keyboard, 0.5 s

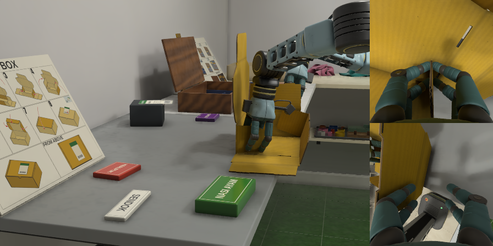R 324 250 1570, -30 84 -46, -4 47 88, 58, tips 19 -37 131, 19 37 131, -19 37 131, -19 -37 131. L 181 322 1303, -16 99 -1, 17 1 -99, 0, tips 18 7 127, 19 -6 127, -19 -5 126, -19 9 127. Base. Camera 1139, 0 19 98, 100 1 0

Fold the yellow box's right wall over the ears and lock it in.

R> r1 s5 k1 e3 l1 z9 thumb -1 -6 0 index 0 6 0 middle 0 5 0 ring 0 -6 0 L> f1
